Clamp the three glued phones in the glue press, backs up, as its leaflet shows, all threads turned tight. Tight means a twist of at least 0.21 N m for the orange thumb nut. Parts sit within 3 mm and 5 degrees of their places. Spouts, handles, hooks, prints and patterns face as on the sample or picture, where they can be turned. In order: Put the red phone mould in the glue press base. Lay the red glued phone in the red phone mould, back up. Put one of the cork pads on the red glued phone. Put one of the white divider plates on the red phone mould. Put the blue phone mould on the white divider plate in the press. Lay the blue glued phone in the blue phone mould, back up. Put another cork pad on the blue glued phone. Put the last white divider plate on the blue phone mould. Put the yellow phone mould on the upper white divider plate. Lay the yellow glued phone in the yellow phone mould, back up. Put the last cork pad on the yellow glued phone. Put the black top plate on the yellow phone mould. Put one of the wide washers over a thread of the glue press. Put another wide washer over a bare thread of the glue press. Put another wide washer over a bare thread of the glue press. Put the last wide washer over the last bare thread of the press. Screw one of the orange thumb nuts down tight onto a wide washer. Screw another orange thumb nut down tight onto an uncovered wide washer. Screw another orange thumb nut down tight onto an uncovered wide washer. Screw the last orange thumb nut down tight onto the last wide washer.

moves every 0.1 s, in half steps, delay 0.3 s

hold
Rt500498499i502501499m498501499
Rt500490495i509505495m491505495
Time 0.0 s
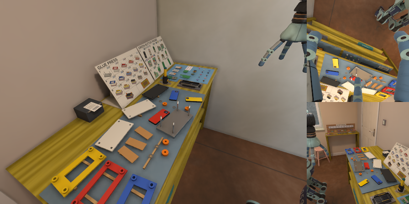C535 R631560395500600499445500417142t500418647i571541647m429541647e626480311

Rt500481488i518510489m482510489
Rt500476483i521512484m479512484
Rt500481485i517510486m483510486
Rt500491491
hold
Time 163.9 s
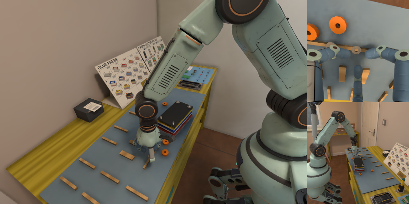C535 R491630343500600500425499434033t500476633i521512633m479512633e545500347

R501512502
R501510502
R501510502
R501510502
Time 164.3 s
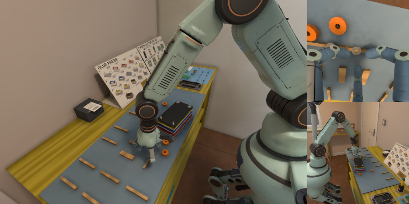C535 R491631343500600500425499434033t500476633i521512633m479512633e544500347

R501510502
R502512500
R500512500
R500510500
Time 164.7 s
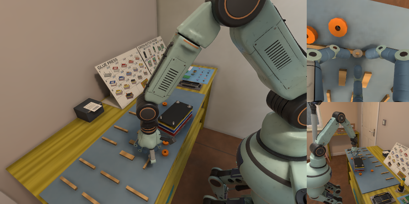C535 R491634344500600500425499434033t500476633i521512633m479512633e543502347

R500508500
R500506500
R500504500
R500504500
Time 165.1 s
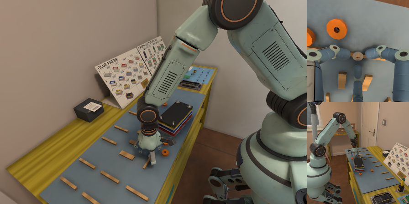C535 R491636344500600500425499434033t500476633i521512633m479512633e541503347

R500504500
R500504500
R500504500
R500500500
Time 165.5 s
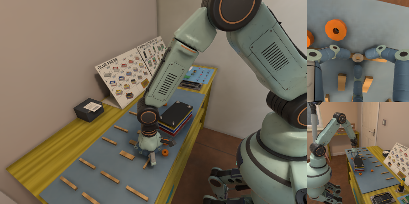C535 R491637344500600500425499434033t500476633i521512633m479512633e541503347

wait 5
Rt500505501i495497500m505497500
Rt500505500
Rt500505500i495497500
Rt500504500i495497500m505497500
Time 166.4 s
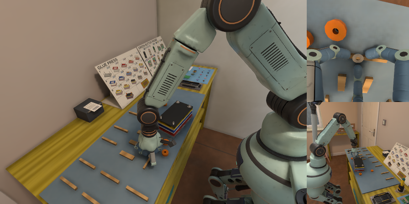C535 R491637344500600500425499434031t500477633i521512633m480512633e541504347

Ri495497500m505497500
Rt500503500i495497499m505497499
Rt500504500i497499499m503499499
Rt500500499
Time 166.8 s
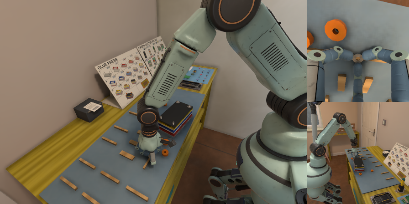C535 R491637344500600500425499434019t500482633i515508633m485509633e541504347

Rt500502498i495498497m505497497
Rt500502497i494497496m505496496
hold
Rt500503498i495498497
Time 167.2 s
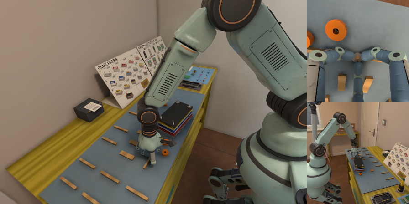C535 R491637344500600500425499434016t500484633i513507633m487508633e541503347

hold
hold
R500484500
R503466505
R515450516
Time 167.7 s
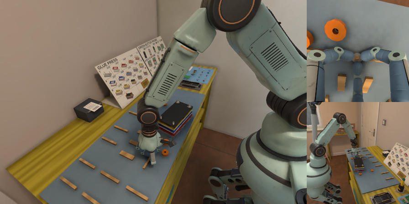C535 R491637344500600500425499434016t500483632i513507633m487507633e541504347

R528444531
R541444545
R549446553502500499500
R554448558
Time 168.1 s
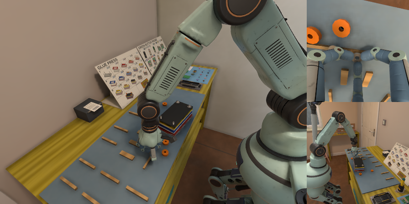C535 R493629346499600500425499434015t500483632i513507633m487507633e548497349

R554450560
R552456559
R552462557
R546474550
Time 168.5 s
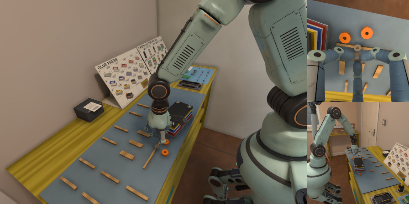C535 R503619356499600500425500434015t500483632i513507633m487507633e559490352

R539484542
R528500529
R518512519
R508512510
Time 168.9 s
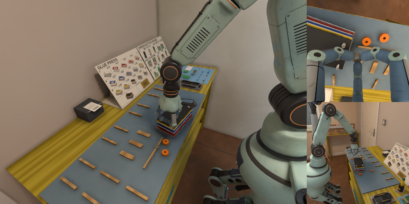C535 R514611368499600500425500434015t500483632i513507633m487507633e571484354

hold
hold
hold
R500502500
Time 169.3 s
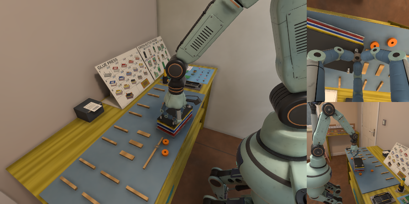C535 R519612373500600500425500434015t500483632i513507633m487507633e573484355

R498508501
R498510501
R498510501
R500510502
R500510502
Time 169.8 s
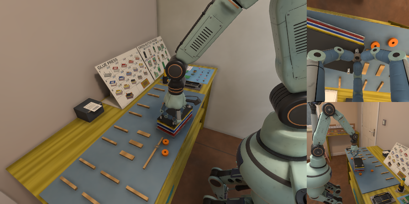C535 R518613373500600500425500434015t500483632i513507633m487507633e572484355

R500510500
R500510500
R500508500
R500504500
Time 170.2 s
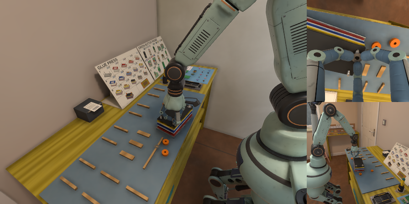C535 R518615373500600500425500434015t500483632i513507633m487507633e570485356

R500504500
hold
R500504500
hold
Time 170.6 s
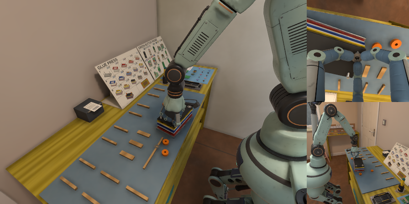C535 R518616373500600500425500434015t500483632i513507633m487507633e569486356

R500504500
R500504500i496497497m504496497
R500504500
R500506500
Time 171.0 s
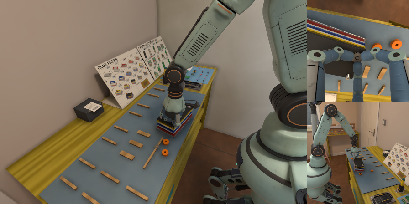C535 R518617373500600500425500434015t500483632i513507633m487507633e568486356

R500508500
R500508500
R500506500
hold
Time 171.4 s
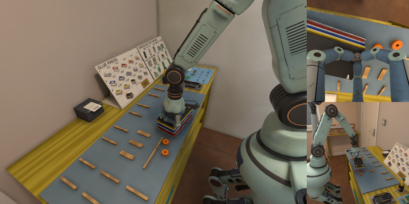C535 R518618373500600500425500434015t500483633i513507633m487507633e567486357

hold
hold
Rt500502499i498499499m502498499
Rt500499500i499500500m501500500
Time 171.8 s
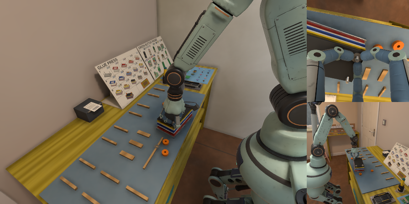C535 R518619373500600500425500434015t500483633i513507633m487507633e567487357

Rt500498500i502501500m498501500
Rt500495500i504502500m496502500
Rt500494500i508505500m492505500
hold
Ri504503500
hold
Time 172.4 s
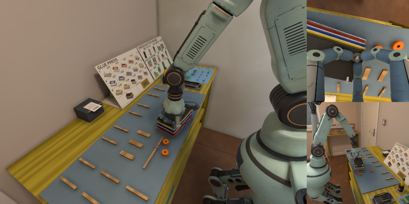C535 R518619373500600500425500434019t500481633i515507633m486508633e567487357

hold
hold
hold
hold
R500476500
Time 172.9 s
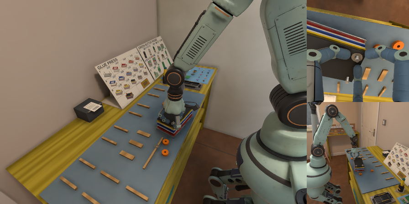C535 R518619373500600500425500434032t500476633i521511633m479512633e567487357

R497456495500502500500
R478460478500516500500
R457478463500534500500
R445508454499558498500
R443534452498576500500
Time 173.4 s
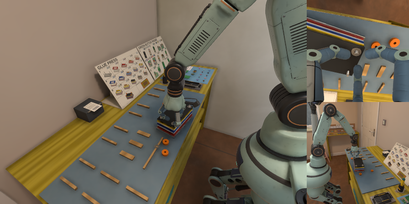C535 R516613371500600501421500438032t500476633i521511633m479512633e570485355

R449546455500580500500
R456548459500580502500
R463548467498568501500
R469548474498550501500
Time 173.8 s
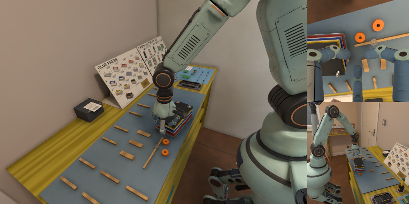C535 R506617363501600501403501477032t500476633i521511633m479512633e563488354

R481542483500528502500
R490534491
R497518497
R500506500500500500500
